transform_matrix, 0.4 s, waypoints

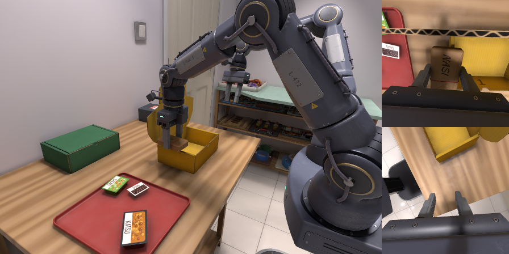R 469 -229 980, 0 27 -96, 94 -34 -9, 41. L 551 117 892, 0 0 -100, -6 -100 0, 58. Base. Camera 190 683 1226, 43 -82 -38, -88 -48 4
right matrix: 0.347 0.938 0.004 0.469 0.903 -0.335 0.268 -0.229 0.253 -0.089 -0.963 0.980; gripper: 0.041
left matrix: 0.998 -0.065 0.000 0.551 -0.065 -0.998 -0.002 0.117 0.000 0.002 -1.000 0.892; gripper: 0.058
base: 0.000 0.000 0.000

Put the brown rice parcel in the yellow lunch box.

right matrix: 0.347 0.938 0.005 0.469 0.903 -0.335 0.268 -0.229 0.252 -0.089 -0.964 0.980
left matrix: 1.000 -0.003 0.002 0.562 -0.003 -1.000 -0.003 -0.049 0.002 0.003 -1.000 0.878; gripper: 0.055
